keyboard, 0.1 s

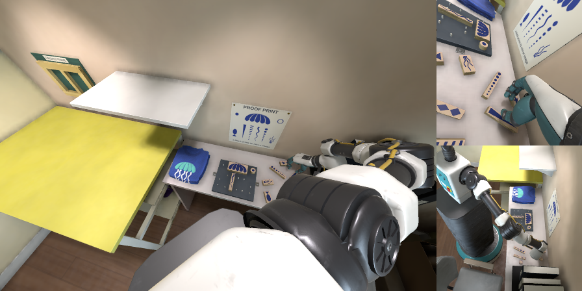R 432 743 410, 0 100 0, -69 0 73, 27, tips 15 26 124, 24 68 125, 7 68 125, -10 40 66, -21 39 60. Base. Head -34 52. Camera 806, 0 79 62, 100 0 0

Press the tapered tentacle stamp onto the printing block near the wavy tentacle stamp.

> d8 f6 s2 e1 x1
